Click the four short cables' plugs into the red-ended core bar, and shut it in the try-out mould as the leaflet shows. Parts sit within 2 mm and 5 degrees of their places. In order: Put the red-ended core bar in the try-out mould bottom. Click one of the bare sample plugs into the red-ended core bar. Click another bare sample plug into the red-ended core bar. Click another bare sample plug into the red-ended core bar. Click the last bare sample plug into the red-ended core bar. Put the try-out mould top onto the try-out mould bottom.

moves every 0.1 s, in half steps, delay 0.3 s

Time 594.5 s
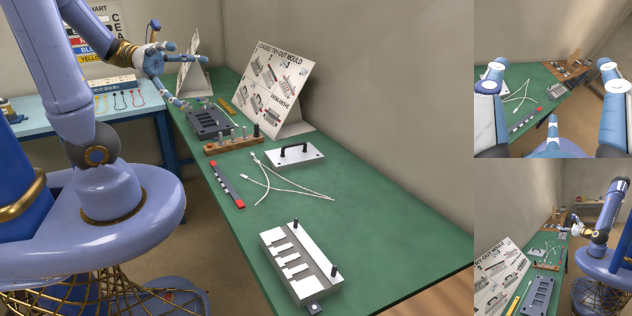C533 R463551424588512453452507412142t500418647i571541647m429541647e407494389

hold
B495499500
B483495500
B470491500
B465490500
B471492500
B485495500
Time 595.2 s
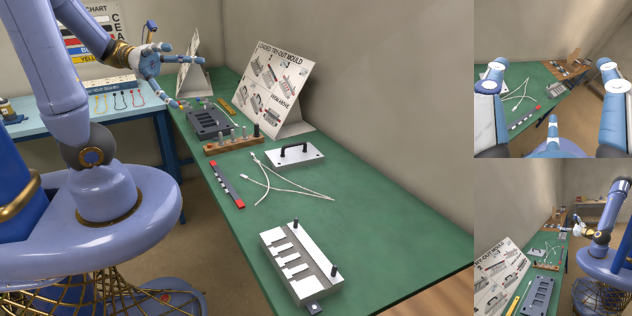C533 R459551423588513453452507412142t500418647i571541647m429541647e404494387

hold
hold
hold
hold
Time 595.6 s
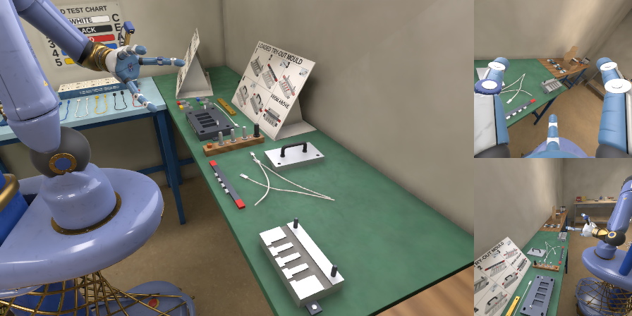C533 R449551418588512454453508412142t500418647i571541647m429541647e393494383

hold
R504504497506504501500t500502500i499499500m501499500
R506510494512508502500t500507500i494497500m506497500
R511520488521514503500t500512500i490494500m510494500
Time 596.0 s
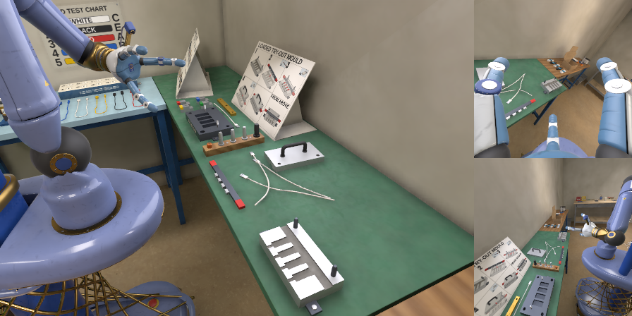C533 R449551418588512453452507412142t500418647i571541647m429541647e393494382

R519528483530522503500t500511500i490495500m510495500
R521536479538530505500t500509500i491495500m509495500
R522540478544534504500t500506500i491495500m509495500
R519540478543536501500t500505500i491494500m509494500
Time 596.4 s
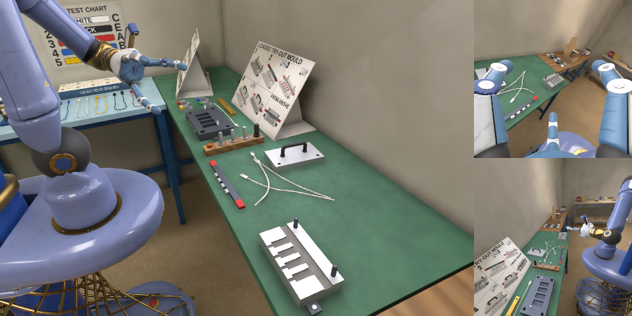C533 R452555416582522447443520420125t500429647i561535647m439535647e395494383

R518540480541538500500t500505500i491495500m509495500
R517538482542540498500t500506500i491495500m509495500
R514536483541542495500t500507500i491495500m509495500
R513534484538542494500t500508500i491494500m509494500
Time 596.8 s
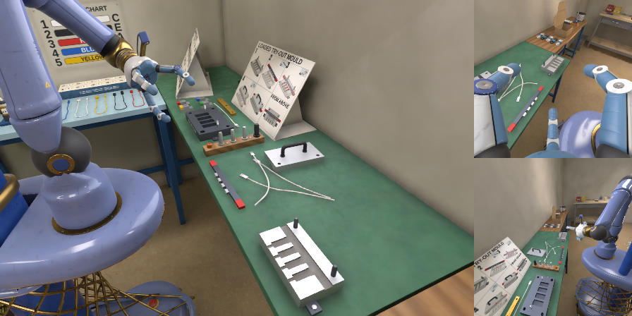C533 R455565411565541437424540449104t500437647i551529647m449529647e398494385

R514534487536544493500t500508500i490494500m510494500
R513532489534544492500t500508500i490494500m510494500
R513530489534546492500t500508500i489494500m511494500
R514528492533546491500t500509500i495497500m505497500
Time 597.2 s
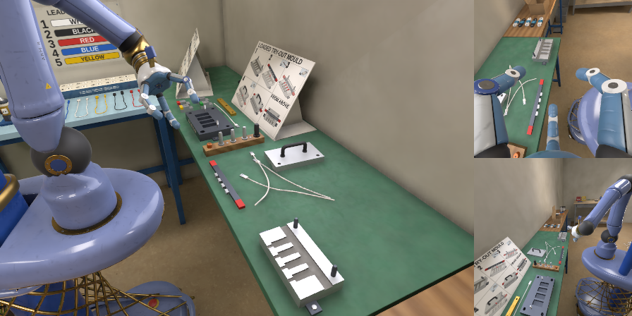C533 R458572408549556433417553483085t500445647i542524647m458524647e401494385

R513528493531546490500t500512499i495497499m505497499
R515526494529548489500t500512499
R516524493527548488500t500503499i494497498m506497498
R516524495527550488500t500509498i484491495m516491495
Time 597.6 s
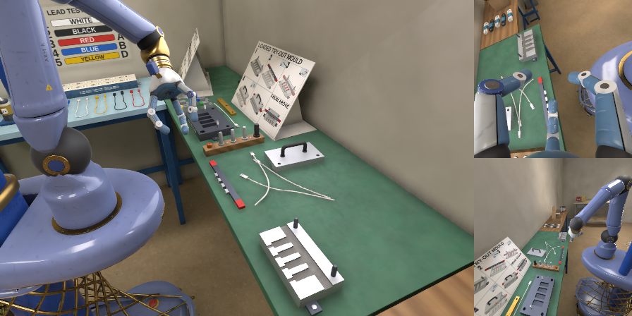C533 R460579406530570435423557526063t500455647i532518647m468518647e406494386

R518520496526550487500t500503501i500500501m500500501
R521518496524550486500t500509498i493496498m507496498
R523518496522550485500t500500501i507504502m493504502
R523516496522550485500i505503501m495503501
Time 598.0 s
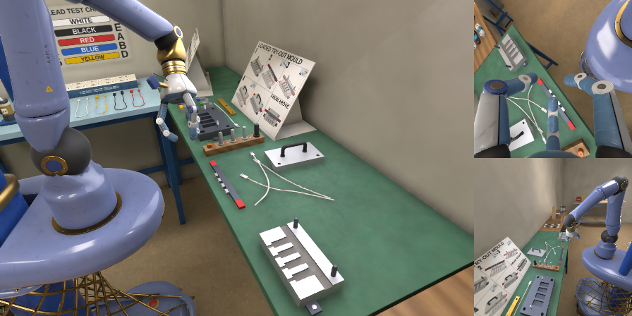C533 R463585405513581442445554564040t500466645i522513644m478513644e410494386

R524516495521552487500
R526514494519552486500
R530512496518552485500
R529512493518552485500
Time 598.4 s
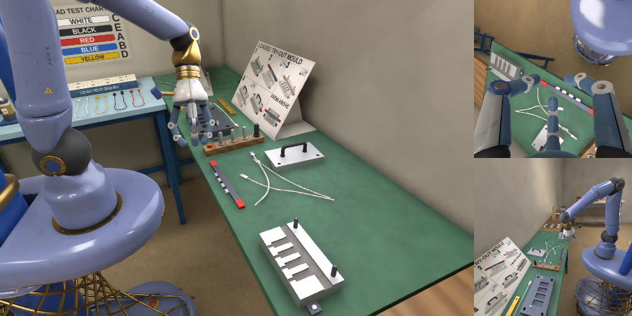C533 R467589405502589454481546587046t500468646i526515646m473515646e413494385

R529510493517552486500
R530508499517552486500
R531508501518554485500
R526508507518552485500
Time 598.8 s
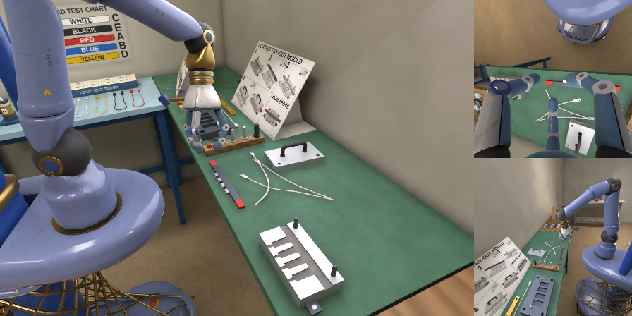C533 R474592404495594468527532591049t500467646i528516646m472516646e418495383

R523508517519552486500
R519506527520552488500
R518504530520552488500
R513504530519548490500
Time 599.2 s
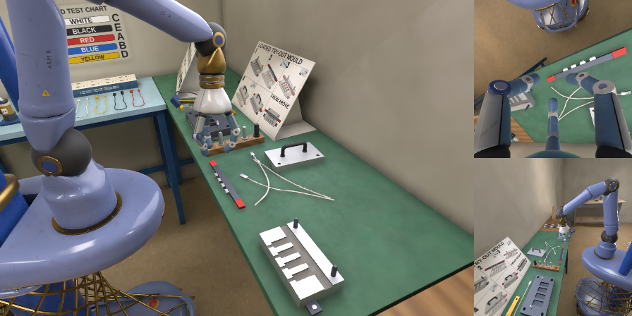C533 R479594406495598480560519578049t500467646i528516646m472516646e419495383

R510502528517540491500
R509502521512528495500
R505500512508516498500
R503500504505508498500
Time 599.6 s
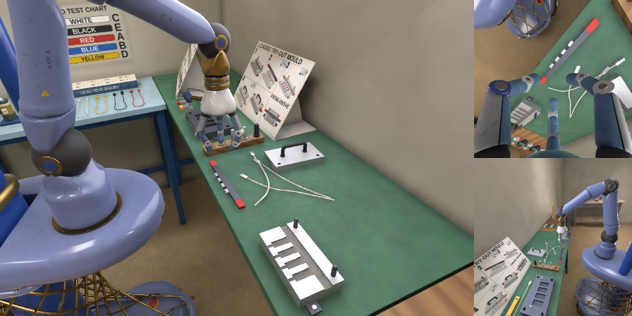C533 R483595412498600495586504552049t500467646i528516646m472516646e420495382

hold
hold
R499504502
R499516502e502516497
